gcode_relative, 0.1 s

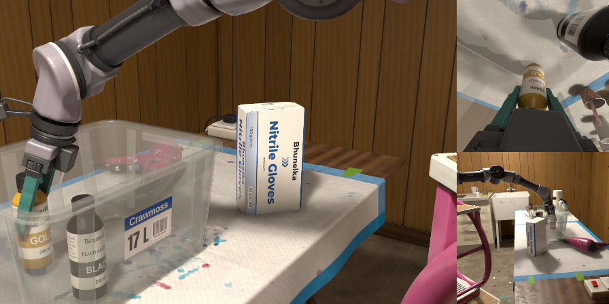R 612 683 94, 9 33 -94, -97 25 0, 51. Camera -198 526 442, 94 -18 -30, -19 -98 0

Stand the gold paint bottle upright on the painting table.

G91 G1 X0.4 Y0.1 Z18.9 A0.0 B0.0 C0.0 S46.7
